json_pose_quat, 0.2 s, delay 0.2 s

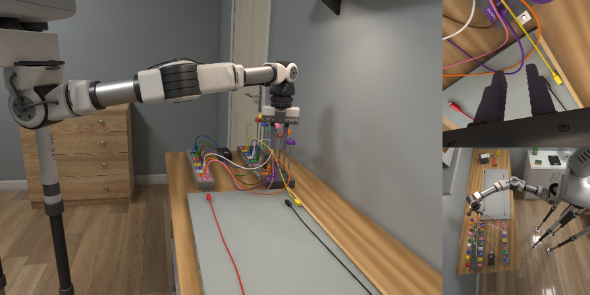R 827 297 162, 0 -5 -100, 100 -1 0, 24. Base. Camera 837 -734 442, -18 95 -28, 98 19 3
{"arm": {"position": [0.827, 0.297, 0.162], "rotation": [0.019, 0.711, 0.702, -0.019], "gripper": 0.024}, "base": [0.000, 0.000, 0.000]}

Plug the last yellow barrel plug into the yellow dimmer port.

{"arm": {"position": [0.887, 0.207, 0.131], "rotation": [0.118, 0.581, 0.801, -0.086]}}
